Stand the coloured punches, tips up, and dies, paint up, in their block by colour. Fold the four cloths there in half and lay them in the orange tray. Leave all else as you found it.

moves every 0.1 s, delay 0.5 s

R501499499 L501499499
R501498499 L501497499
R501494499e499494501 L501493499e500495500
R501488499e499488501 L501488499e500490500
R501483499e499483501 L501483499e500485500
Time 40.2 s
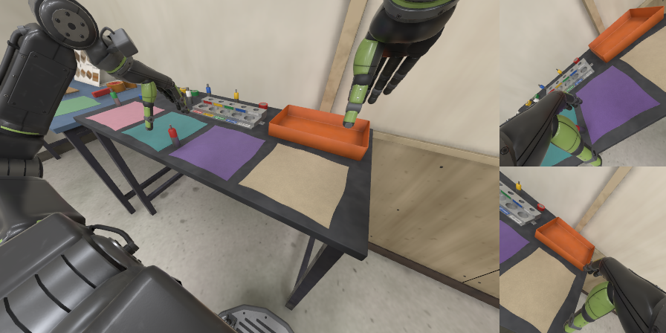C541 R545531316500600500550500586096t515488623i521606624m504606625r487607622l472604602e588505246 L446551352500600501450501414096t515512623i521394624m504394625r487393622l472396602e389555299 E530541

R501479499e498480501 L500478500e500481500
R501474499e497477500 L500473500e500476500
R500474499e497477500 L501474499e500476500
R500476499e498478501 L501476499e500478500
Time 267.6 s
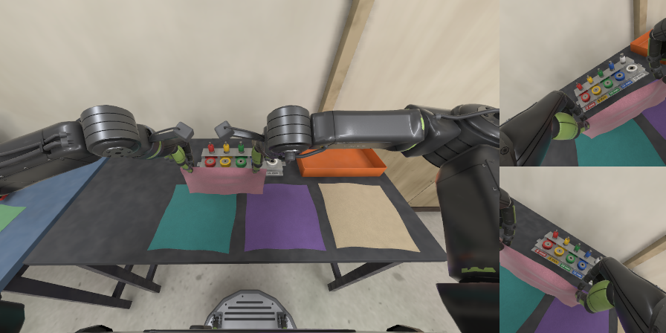C546 R504589327485599500499500600000t515539623i517554624m507545563r490543556l478542551e593545301 L456589327515599500501500400000t515455624i516441626m507455563r490457556l478458551e384557274 E500546

B503440500
B502443500
B502447500
B502452500
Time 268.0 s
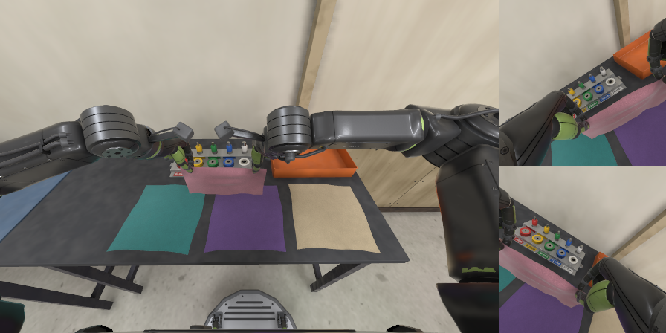C546 R504589327485599500499500600000t515539623i517554624m507545563r490543556l478542551e592545301 L456589327515599500501500400000t515455624i516441626m507455563r490457556l478458551e383557275 E500546

B502456500
B501460500
B501466500
B501471500
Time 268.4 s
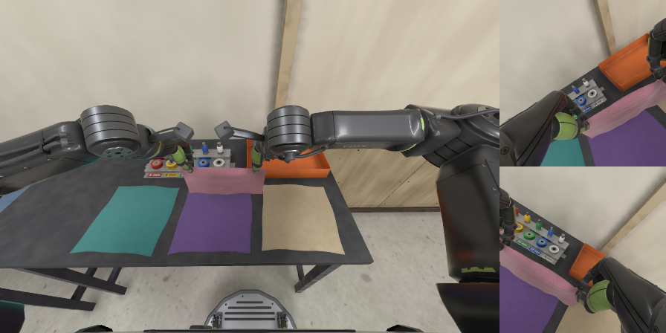C546 R504589327485599500499500600000t515539623i517554624m507545563r490543556l478542551e591545301 L456589327515599500501500400000t515455624i516441626m507455563r490457556l478458551e382557274 E500546

B501476500
B500482500
B500488500
B500494500
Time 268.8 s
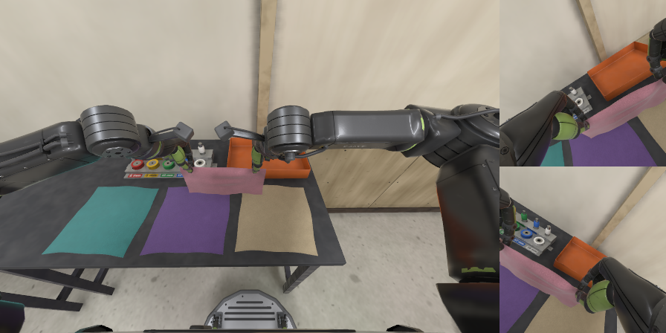C546 R504589327485599500499500600000t515539623i517554624m507545563r490543556l478542551e590545301 L456589327515599500501500400000t515455624i516441626m507455563r490457556l478458551e381557274 E500546

hold
hold
hold
hold
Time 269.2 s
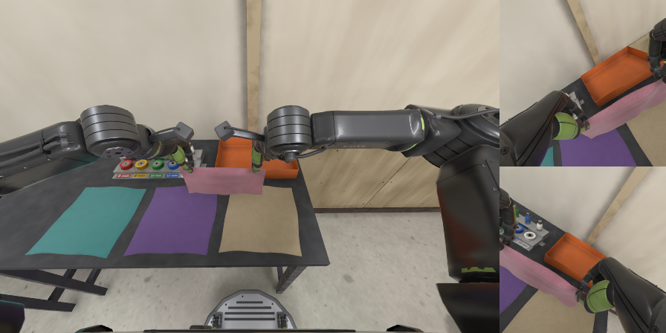C546 R504589327485599500499500600000t515539623i517554624m507545563r490543556l478542551e588545301 L456589327515599500501500400000t515455624i516441626m507455563r490457556l478458551e379557274 E500546

hold
R505498502501500500500 L505498502501500500500
R508497506502500500500 L508497506502500500500
R511496510502500500500 L511496509502500500500
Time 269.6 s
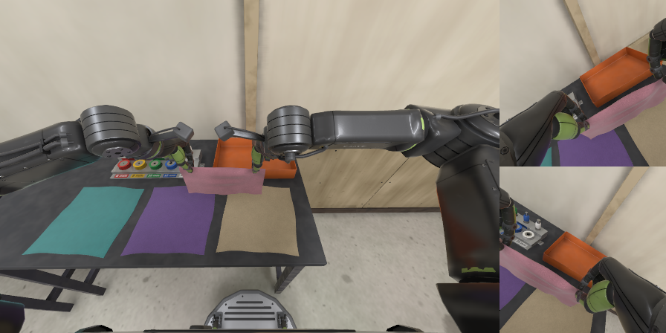C546 R504589327485599500499500600000t515539623i517554624m507545563r490543556l478542551e589545301 L456589327515599500501500400000t515455624i516441626m507455563r490457556l478458551e380557274 E500546

R514495512503500500500 L514495512503500500500
R515495513504500500500 L515495513504500500500
R515495513504500500500 L515495512504500500500
R514495513503500500500 L515495512503500500500
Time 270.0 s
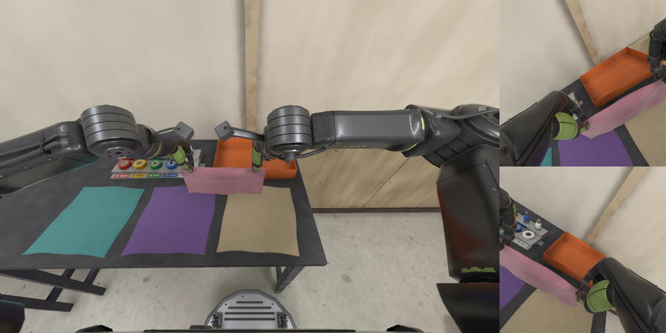C546 R505589328485599501499499600000t515539623i517554624m507545563r490543556l478542551e590545300 L457589328515599501500501400000t515455624i516441626m507455563r490457556l478458551e381557276 E500546

R514495513503500501500 L514495513503500500500
R514495513503500501500 L514495513504500500500
R514495513504500500500 L514495512504500500500
R514495513504501500500 L514495512504500500500
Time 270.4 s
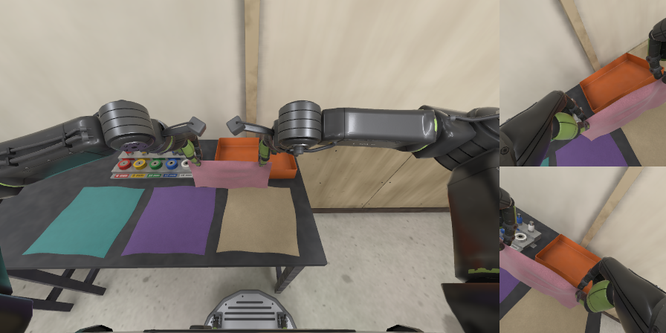C546 R510587334485599505499495600000t515539623i517554624m507545563r490543556l478542551e595545297 L462587333515599505500505400000t515455624i516441626m507455563r490457556l478458551e386557282 E500546

R513496513503500500500 L513496513503500500500
R512496514503500500500 L512497514503500500500
R510497515 L510497515
R509498516502500500500 L509498516
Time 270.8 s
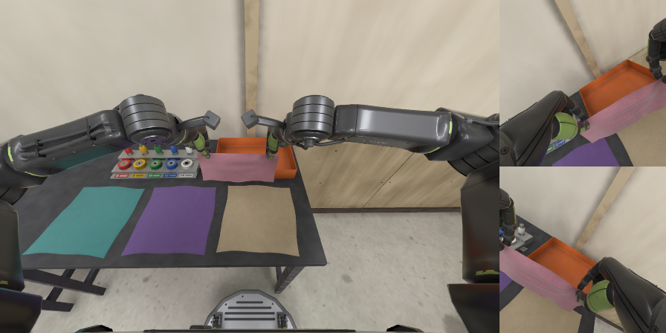C546 R516585340484598509499491600000t515539623i517554624m507545563r490543556l478542551e600546294 L468585340515598510500510400000t515455624i516441626m507455563r490457556l478458551e391557288 E500546

R507498517501500500500 L508498517501500499500
R506499518 L507499518e509499507
R505500518 L506500518e509498507
R505500518 L505500518
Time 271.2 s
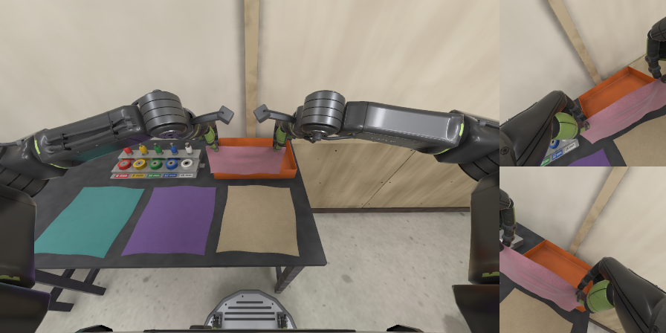C546 R522584346485598514499486599000t515539623i517554624m507545563r490543556l478542551e603547292 L474584346515598514500514401000t515455624i516441626m507455563r490457556l478458551e396557292 E500546

R505500517 L505501517
R504503515 L504503515
R503505513 L504505513
R503508510 L503508510
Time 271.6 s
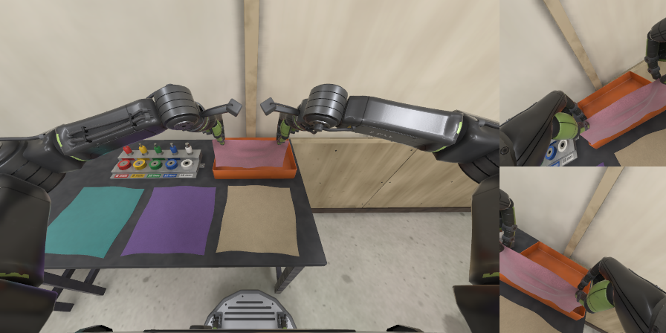C546 R525584354485598514499485599000t515539623i517554624m507545563r490543556l478542551e602548292 L477584354515598514500515401000t515455624i516441626m507455563r490457556l478458551e401557295 E500546

R502510507 L502511507
R501514504 L501514503
R500517501 L500516501
R500518499 L500518499
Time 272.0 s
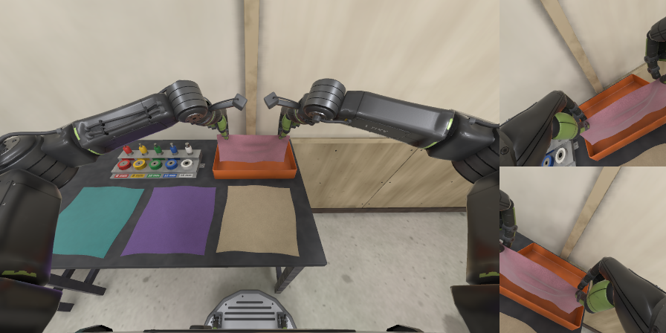C546 R527585362485598514499486599000t515539623i517554624m507545563r490543556l478542551e601549293 L479585362515598515500515401000t515455624i516441626m507455563r490457556l478458551e404558298 E500546

R500519499 L500518499
R500519499 L500519499
R500519499 L500518499e500508499
R500514499 L499515499e499504499
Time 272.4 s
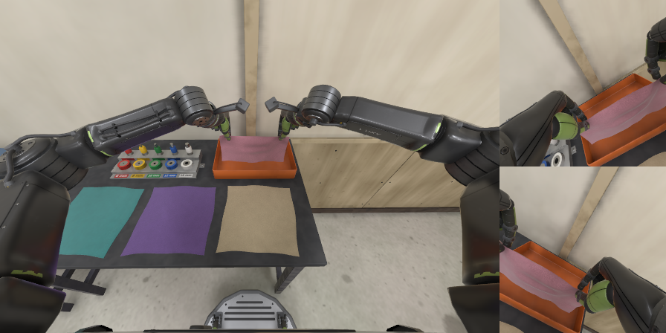C546 R527591365485598514499485599000t515539623i517554624m507545563r490543556l478542551e601552294 L479591365515598515500515401000t515455624i516441626m507455563r490457556l478458551e405561298 E500546

R500510499 L500509499
L500504499
R499500498
hold
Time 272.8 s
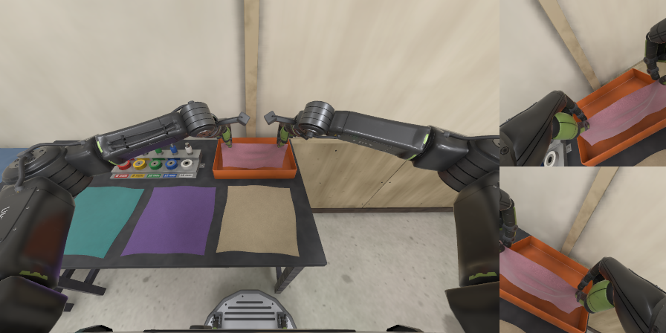C546 R528600365485598514499485599000t515539623i517554624m507545563r490543556l478542551e601557294 L479600365515598515500515401000t515455624i516441626m507455563r490457556l478458551e405565298 E500546

L500499498
R500499499
hold
hold
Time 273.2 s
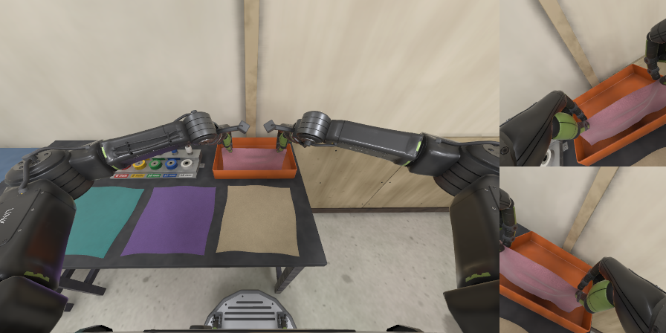C546 R528603365485598514499485599000t515539623i517554624m507545563r490543556l478542551e601558294 L479603365515598515500515401000t515455624i516441626m507455563r490457556l478458551e405566297 E500546

hold
hold
R500501502 L500501502
R501504505 L500505505
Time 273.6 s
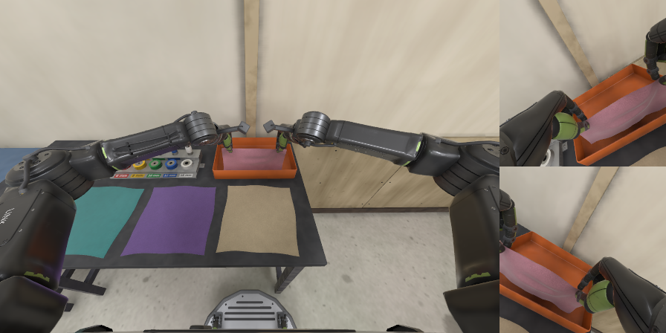C546 R527603365485598514499485599000t515539623i517554624m507545563r490543556l478542551e601558294 L480603365515598515500515401000t515455624i516441626m507455563r490457556l478458551e405566297 E500546

R501508507 L501508507
R501510509 L501510509
R500510510 L501510510
R500510510 L501510510
R500510510 L500510510
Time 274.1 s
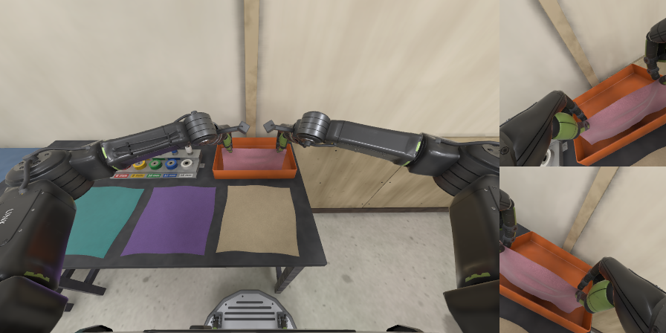C546 R528604366485598514499485599000t515539623i517554624m507545563r490543556l478542551e601559294 L480604366515598515500515401000t515455624i516441626m507455563r490457556l478458551e406566298 E500546

R500510510 L500510510
R500509511 L500510510
R500510511 L500510510
R500510510 L500510510
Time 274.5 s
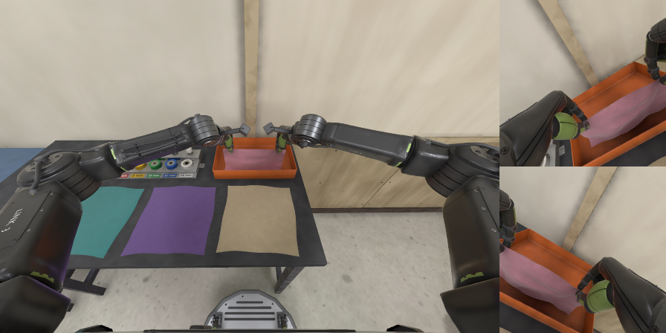C546 R528609370485598514499485599000t515539623i517554624m507545563r490543556l478542551e599561295 L480609370515598515500515401000t515455624i516441626m507455563r490457556l478458551e408569298 E500546

R500510510 L500510510
R499510510 L500510510
R499510510 L500510510
R500509510 L500510510
